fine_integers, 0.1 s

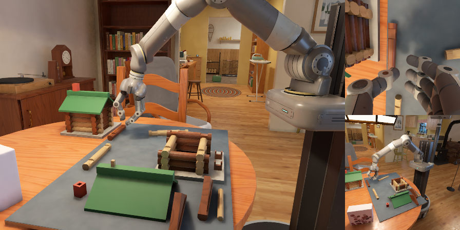R 705 -213 104, 25 -5 -97, -94 20 -26, 11, tips 0 -18 176, 30 16 178, 0 17 178, -30 16 178. Base. Camera 566 832 404, -6 -96 -27, -100 5 2
70506,-21315,10371,-18635,23018,-3030,1144,0,-1801,17578,3034,1612,17801,0,1673,17785,-3034,1617,17824,0,0,0

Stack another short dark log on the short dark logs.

70715,-21524,10155,-18707,23098,-2924,2216,0,-2801,17578,3034,2512,17801,0,2573,17785,-3034,2517,17824,-1,0,-2
